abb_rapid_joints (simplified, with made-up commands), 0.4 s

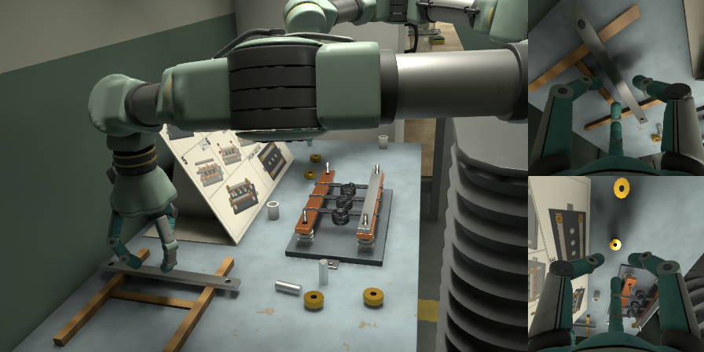R joints 98 44 -97 103 -118 106 43, 499 -233 965, 0 0 -100, -95 32 0, 40, tips 0 -28 147, 25 14 147, -24 14 147. L joints 94 21 -109 53 -105 94 -89, 646 209 902, -1 0 -100, -2 -100 0, 47, tips 0 35 146, 25 -15 146, -25 -15 146. Torso joints 351. Base. Camera 272 738 1289, 31 -87 -39, -95 -30 -8
T_ROB_R: MoveAbsJ [98.4,44.5,-97.0,102.8,-118.3,106.0,43.0], v10, fine, tool0;
T_ROB_R: g_MoveTo 40.0;
T_ROB_R: Set_thumb [0.0,-27.9,146.8];
T_ROB_R: Set_index [24.7,14.2,146.6];
T_ROB_R: Set_middle [-24.0,13.7,146.5];
T_ROB_L: MoveAbsJ [94.1,21.3,-108.7,53.5,-104.6,94.0,-89.1], v10, fine, tool0;
T_ROB_L: g_MoveTo 46.5;
T_ROB_L: Set_thumb [0.0,35.3,146.1];
T_ROB_L: Set_index [25.3,-14.7,145.6];
T_ROB_L: Set_middle [-25.3,-14.6,145.6];
Set_torso [351.1];
Set_base [0.0,0.0,0.0];

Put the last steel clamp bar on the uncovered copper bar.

T_ROB_R: Set_thumb [0.0,-27.3,146.4];
T_ROB_R: Set_index [24.9,14.3,146.4];
T_ROB_R: Set_middle [-24.4,13.8,146.6];
T_ROB_L: MoveAbsJ [93.2,20.5,-108.6,51.9,-104.5,93.5,-89.6], v20, fine, tool0;
T_ROB_L: g_MoveTo 50.1;
T_ROB_L: Set_thumb [0.0,33.0,146.3];
T_ROB_L: Set_index [28.3,-16.7,146.6];
T_ROB_L: Set_middle [-28.3,-16.6,146.6];
Set_base [0.1,0.0,0.0];
